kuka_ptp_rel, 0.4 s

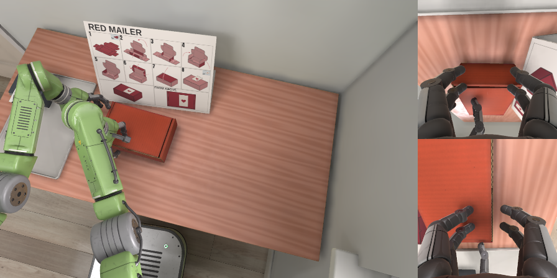R joints -29 2 54 47 134 127 -9, 501 29 88, 4 0 -100, -99 13 -4, 48, tips 18 -32 146, 18 31 146, -18 32 147, -18 -33 146. L joints 1 21 23 57 154 131 -51, 578 116 78, -5 -35 -93, 99 -13 0, 80, tips 19 48 146, 18 -48 147, -18 -48 146, -18 48 146. Torso joints 730. Base. Camera 289 -316 981, 29 4 -96, 15 -99 1

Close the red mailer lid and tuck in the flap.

R: PTP_REL {A1 -0.06, A2 -0.73, A3 0.77, A4 0.65, A5 -0.28, A6 0.47, A7 -0.17}
R: GRIP(47.9)
L: PTP_REL {A1 0.57, A2 -0.56, A3 1.48, A4 0.90, A5 -0.13, A6 2.16, A7 -1.64}
L: GRIP(80.6)
L: SET_ring({ring_x 0.0, ring_y -2.1, ring_z 0.1})
